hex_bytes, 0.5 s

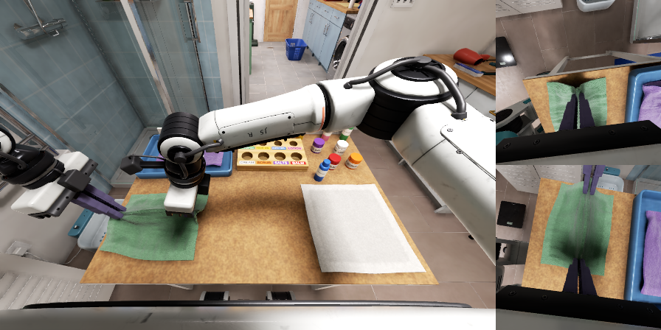R -156 416 189, -23 97 0, -1 0 100, 4. L -346 416 187, 22 98 0, -1 0 100, 6. Base. Head 0 50. Camera 473, 0 76 64, 100 0 0

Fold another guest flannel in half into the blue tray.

8998235657E07EC7E8FFF75481D55B800800800F67800800800800800
